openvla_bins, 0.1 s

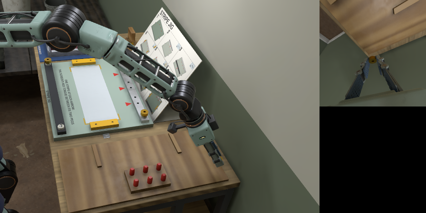R 181 160 1189, 43 67 61, -10 -63 77, 26. Base. Camera 943, 12 -77 -63

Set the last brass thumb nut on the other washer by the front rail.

109 122 130 131 109 112 1 128 128 128
